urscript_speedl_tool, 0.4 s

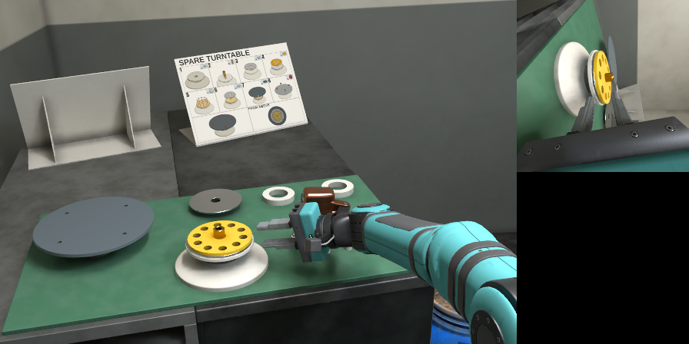R -16 608 1048, -91 23 36, -23 -97 4, 30. Camera 701, -2 41 91, 100 5 0

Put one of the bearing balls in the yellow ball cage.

speedl(in_tool([-0.066, -0.028, 0.002, 0.64, 0.21, -0.21]), a=5)
rq_move(185)
